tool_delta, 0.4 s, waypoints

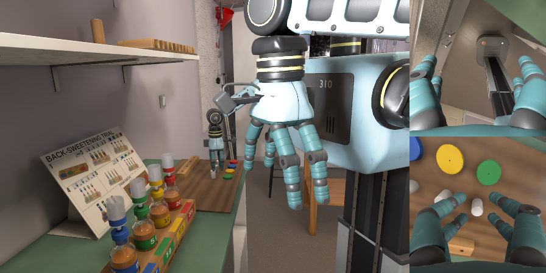R 28 419 1111, 0 100 0, 7 0 -100, 31, tips 18 -24 131, 19 24 131, -19 24 131, -19 -24 131. L 97 154 352, 0 100 0, -26 0 96, 112, tips 19 66 131, 19 -66 131, -19 -66 131, -19 66 131. Base. Camera 485, -2 25 97, 100 6 0

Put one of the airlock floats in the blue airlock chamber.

R500499519500500500490t500505500i500495500m500495500r500505500 L500500500500500500500 B500500500
